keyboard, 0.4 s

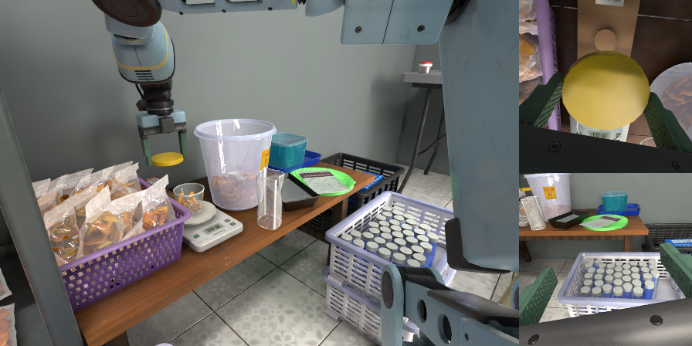R 688 264 552, -77 7 64, 62 -18 76, 110. L -250 252 742, 1 100 0, 80 -1 59, 83. Base. Camera 410, 0 37 93, 100 0 0

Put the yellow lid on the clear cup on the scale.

L> d33 r13 s30 e16 x10
